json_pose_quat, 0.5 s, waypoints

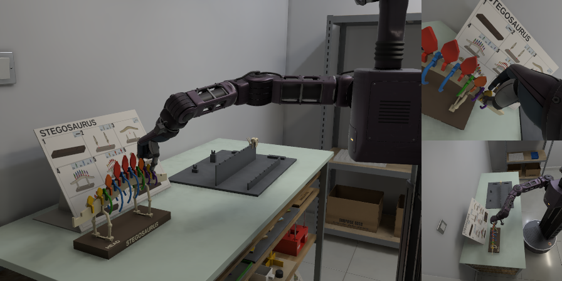R 662 42 155, 6 1 -100, 93 -37 5, 7, tips 13 25 104, 13 54 105, 6 36 60, -8 34 53, -18 33 49. Base. Camera 279 1065 474, 19 -96 -22, -98 -20 0
{"arm": {"position": [0.662, 0.042, 0.155], "rotation": [0.011, 0.827, 0.561, 0.027], "gripper": 0.007, "thumb": [0.013, 0.025, 0.104], "index": [0.013, 0.054, 0.105], "middle": [0.006, 0.036, 0.060], "ring": [-0.008, 0.034, 0.053], "little": [-0.018, 0.033, 0.049]}, "base": [0.000, 0.000, 0.000]}

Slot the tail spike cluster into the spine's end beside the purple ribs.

{"arm": {"position": [0.660, 0.039, 0.169], "thumb": [0.013, 0.026, 0.104], "middle": [0.006, 0.036, 0.062], "ring": [-0.008, 0.034, 0.055], "little": [-0.018, 0.032, 0.050]}}
